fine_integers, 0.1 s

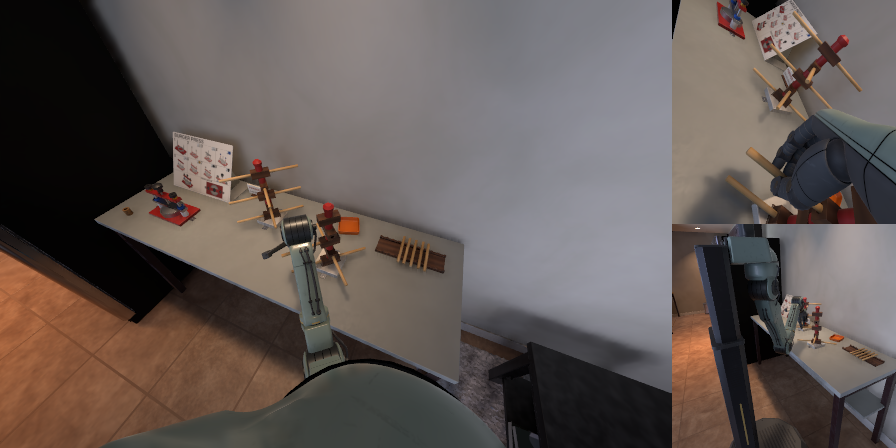R 506 350 160, 10 -8 -99, 69 72 1, 7, tips 20 43 148, 30 69 149, 8 69 149, -14 52 68. Base. Head 23 46. Camera 104 32 798, 64 27 -72, 39 -92 0
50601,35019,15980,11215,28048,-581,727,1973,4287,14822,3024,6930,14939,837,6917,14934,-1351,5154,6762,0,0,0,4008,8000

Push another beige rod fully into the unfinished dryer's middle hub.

50788,34829,15968,11231,28015,-569,0,2119,5530,14422,2935,6343,14756,767,6313,14680,-1347,5115,6784,2,-21,0,4012,8003
